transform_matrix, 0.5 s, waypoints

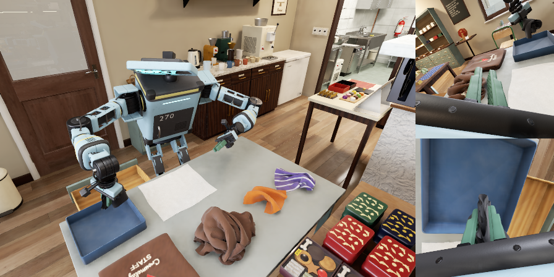R 526 -497 944, -23 -15 -96, -78 -56 27, 13. L 539 31 1031, 45 -89 -5, -72 -33 -61, 11. Base. Camera 1312 -496 1649, -73 45 -51, 52 85 0
right matrix: 0.578 -0.784 -0.228 0.526 -0.816 -0.557 -0.152 -0.497 -0.008 0.274 -0.962 0.944; gripper: 0.013
left matrix: -0.528 -0.723 0.446 0.539 -0.308 -0.326 -0.893 0.031 0.792 -0.609 -0.051 1.031; gripper: 0.011
base: 0.000 0.000 0.000

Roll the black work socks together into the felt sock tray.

right matrix: 0.584 -0.761 -0.282 0.512 -0.812 -0.550 -0.196 -0.546 -0.006 0.343 -0.939 0.910; gripper: 0.009
left matrix: -0.526 -0.726 0.443 0.540 -0.307 -0.324 -0.895 0.031 0.793 -0.607 -0.053 1.030
